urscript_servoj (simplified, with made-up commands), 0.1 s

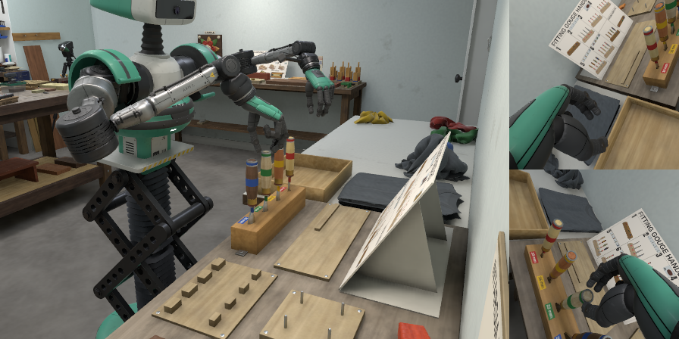R joints 76 54 -58 122 74 -76 25, 450 -94 234, -1 0 -100, 76 64 -1, 24, tips 15 28 124, 23 66 126, 6 67 125, -10 40 66, -21 39 60. L joints 77 91 -58 118 102 -65 -8, 435 318 251, 0 -1 -100, -82 57 0, 36, tips 15 -21 124, 24 -72 125, 6 -72 125, -9 -40 66, -21 -39 59. Torso joints 275. Base. Camera 901 -1038 524, -43 84 -32, 89 45 0
right: servoj([1.3298, 0.9346, -1.0175, 2.1337, 1.2873, -1.3259, 0.4276])
right: rq_move(192)
right: set_thumb([0.015, 0.028, 0.124])
right: set_index([0.023, 0.066, 0.126])
right: set_middle([0.006, 0.067, 0.125])
right: set_ring([-0.010, 0.040, 0.066])
right: set_little([-0.021, 0.039, 0.060])
left: servoj([1.3379, 1.5888, -1.0147, 2.0583, 1.7737, -1.1297, -0.1311])
left: rq_move(160)
left: set_thumb([0.015, -0.021, 0.124])
left: set_index([0.024, -0.072, 0.125])
left: set_middle([0.006, -0.072, 0.125])
left: set_ring([-0.009, -0.040, 0.066])
left: set_little([-0.021, -0.039, 0.059])
set_torso([0.275])
set_base([0.000, 0.000, 0.0000])

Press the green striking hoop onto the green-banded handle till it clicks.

right: servoj([1.3350, 0.9426, -1.0478, 2.1337, 1.2765, -1.3001, 0.4286])
right: set_thumb([0.015, 0.028, 0.125])
left: servoj([1.3373, 1.5890, -1.0153, 2.0585, 1.7734, -1.1288, -0.1313])
left: set_thumb([0.014, -0.021, 0.124])
